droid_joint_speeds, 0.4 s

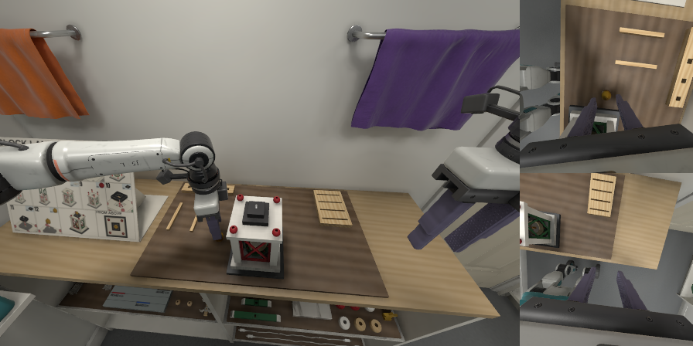R joints 105 66 -78 125 -70 107 -118, 335 -272 1097, 1 0 -100, 1 -100 0, 50. L joints 89 38 -97 104 -92 83 -9, 446 152 919, 0 0 -100, 96 26 0, 46. Torso joints 397. Base. Head 4 40. Camera 155 6 1376, 76 6 -64, 8 -100 0

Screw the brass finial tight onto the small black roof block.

[0.00, 0.03, 0.01, 0.01, 0.01, 0.01, -0.02, 0.61, 0.00, 0.00, 0.00, 0.00, 0.00, 0.00, 0.00, 0.64, 0.000, 0.000, 0.000, 0.000, 0.00, 0.00]
